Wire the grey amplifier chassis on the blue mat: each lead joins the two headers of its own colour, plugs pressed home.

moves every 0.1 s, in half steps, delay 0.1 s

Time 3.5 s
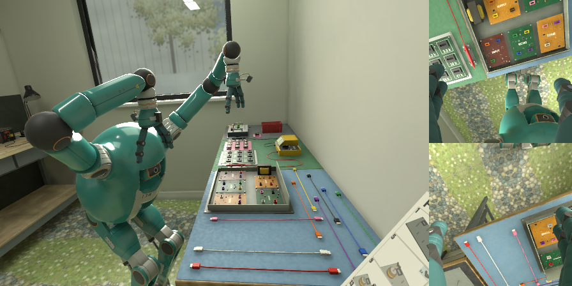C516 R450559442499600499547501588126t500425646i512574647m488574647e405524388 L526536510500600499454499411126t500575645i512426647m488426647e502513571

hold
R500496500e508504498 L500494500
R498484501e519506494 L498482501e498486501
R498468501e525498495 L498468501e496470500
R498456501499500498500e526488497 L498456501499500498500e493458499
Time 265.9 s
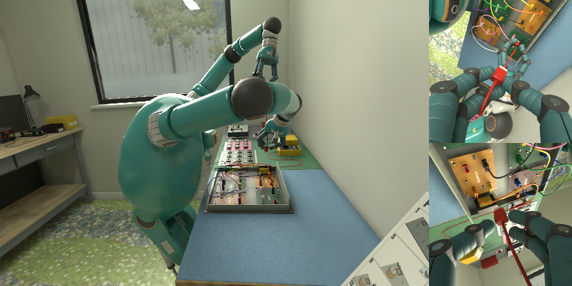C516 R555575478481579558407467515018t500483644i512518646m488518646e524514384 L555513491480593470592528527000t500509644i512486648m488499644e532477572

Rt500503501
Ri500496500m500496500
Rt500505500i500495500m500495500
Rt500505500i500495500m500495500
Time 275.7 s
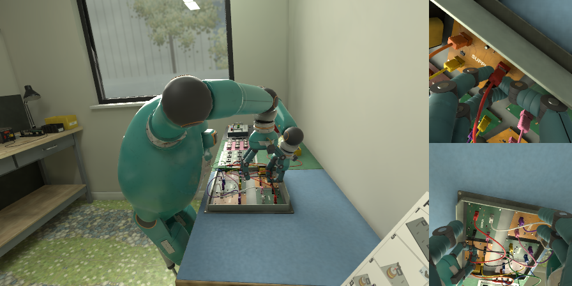C516 R538579426498599514401500487090t500446645i512552647m488553647e491510362 L559613483472590533530541414000t500506643i512484648m488503642e557529529

L501522502
L499526503
L499526503
L499526503
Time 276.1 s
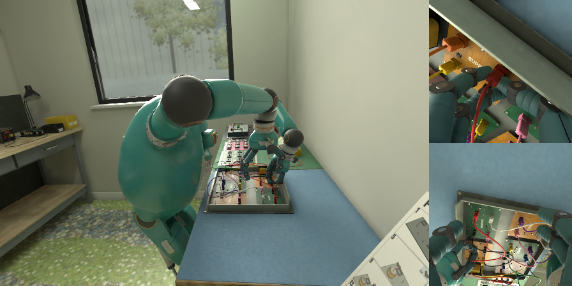C516 R538579426498599514401500487090t500446645i512552647m488553647e491510362 L559615483472590533530541414000t500504641i512483648m488503642e557530528

Lt500478486
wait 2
L499516507
L499510507
L498504505
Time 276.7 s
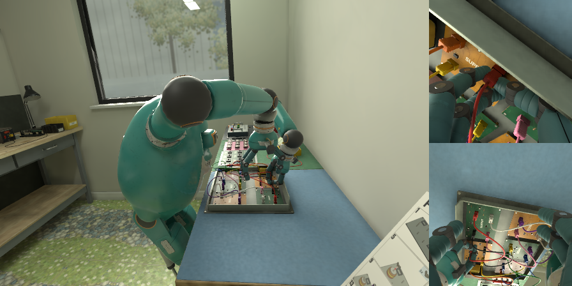C516 R538579426498599514401500487090t500446645i512552647m488553647e491511362 L559616483473590533530540413000t500501640i512481649m488503641e557530528

L498500505i500532485
L498498505t500487492i500528488m500505497
L498498505t500503500i500513494m500491502
R500500500 L499496503t500515504i500502498m500480505
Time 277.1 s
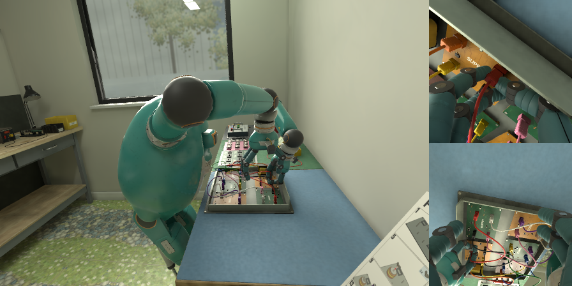C516 R538579426498599514401500487090t500446645i512552647m488553647e491511362 L559615483473590533530541414000t500503641i512482649m488503641e557530528

L499492503t500516504i500500498m500479505
L500484500t500516504i500500498e498482501
Re498494501 L505474497t500512503i500499499
L524464498499498498500t500518501i500490499m500489501
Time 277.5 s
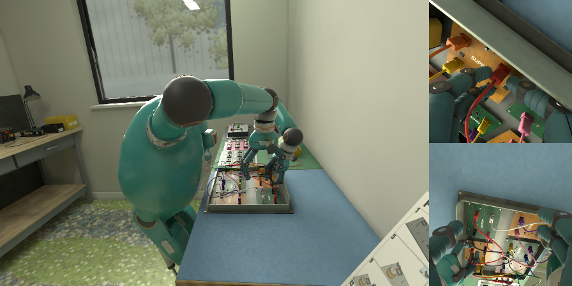C516 R538579427498599514401500487090t500446645i512552647m488553647e490511362 L559614484472590533529541414017t500518645i512482647m488484646e557528529

L544452505496494498500t500526499i500482499m500482500
L539440528492482498500t500532497i500476500m500476500
L531428554486466492500t500539495i500473501m500473500
L512428583481452488500t500535494i500479501m500479500
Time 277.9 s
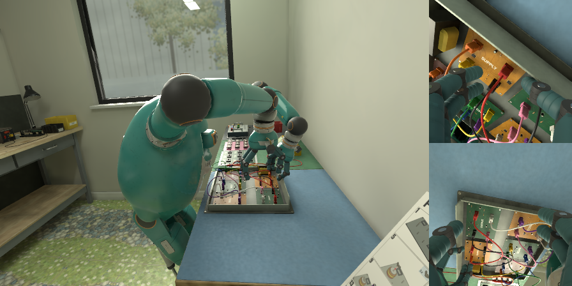C516 R538579426498599514401500487090t500446645i512552647m488553647e490510363 L564603485472592529534538414054t500538645i512467646m488468647e558522534

L490436604478444485500t500517498
L471446615480440481500t500495502i500495499
L465454616481442479500t500486504e430444676
L465462612484448479500t500488503e412460660
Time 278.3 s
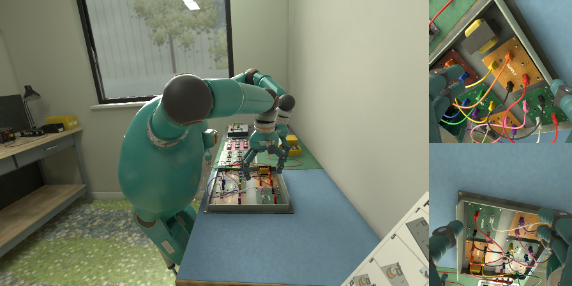C516 R538579427498599514401500487090t500446645i512552647m488553647e490510363 L564589506477597503569519430102t500567642i512447647m488448647e553507570

L464468603488454484500e406478638
L466478590493466488500e414496608
L476474576497478490500
L482482561t500499500
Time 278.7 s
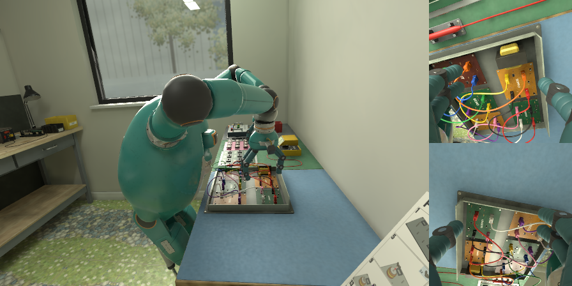C516 R538579426498599514401500487090t500446645i512552647m488553647e490510362 L556582528493599488590501457091t500555645i512447646m488447647e533501601

L486488545
L493492525
hold
hold
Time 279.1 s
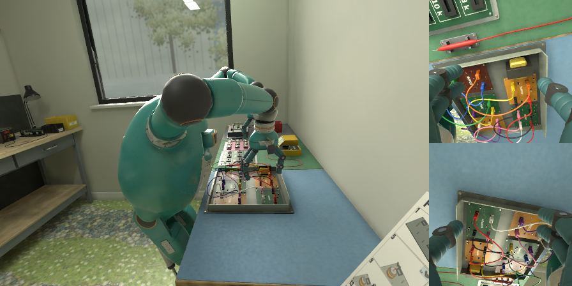C516 R538579426498599514401500487090t500446645i512552647m488553647e490510363 L553579538495599487592499461090t500554645i512447646m488447647e524503610

hold
hold
hold
hold
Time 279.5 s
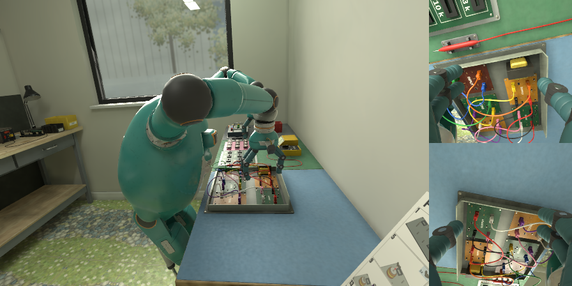C516 R538579426498599514401500487090t500446645i512552647m488553647e490510363 L553579538495599487592500461090t500554645i512447646m488447647e524503610

hold
hold
hold
hold
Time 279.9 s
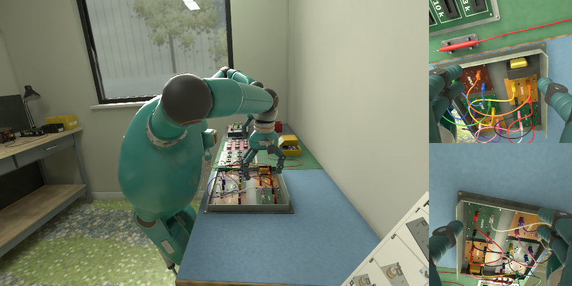C516 R538579426498599514401500487090t500446645i512552647m488553647e490510363 L553579538495599487592500461090t500554645i512447646m488447647e524503610

hold
hold
hold
hold
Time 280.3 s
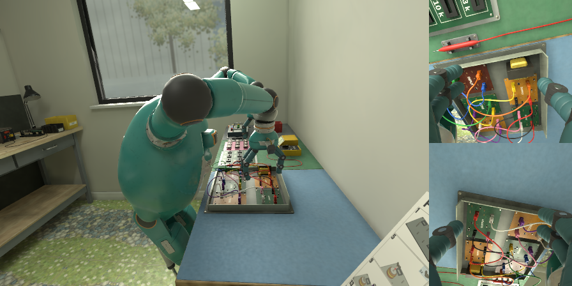C516 R538579426498599514401500487090t500446645i512552647m488553647e490510363 L553579538495599487592500461090t500554645i512447646m488447647e524503610

done
